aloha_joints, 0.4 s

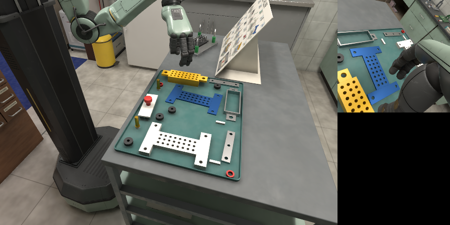R joints -23 6 120 -38 -111 59, 513 65 1016, 0 2 -100, 58 -81 -2, 65, tips 20 14 149, 31 98 150, 9 98 150, -13 49 80. Torso joints 768. Camera 703 -604 1370, -24 70 -68, 94 34 1
[-0.408, 0.097, 2.089, -0.664, -1.940, 1.035, 0.56, 0.020, 0.014, 0.149, 0.031, 0.098, 0.150, 0.009, 0.098, 0.150, -0.013, 0.049, 0.080, 0.768]

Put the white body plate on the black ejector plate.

[-0.174, 0.136, 2.012, -0.655, -1.882, 1.018, 0.57, 0.020, 0.014, 0.149, 0.031, 0.098, 0.150, 0.009, 0.099, 0.150, -0.013, 0.049, 0.080, 0.768]
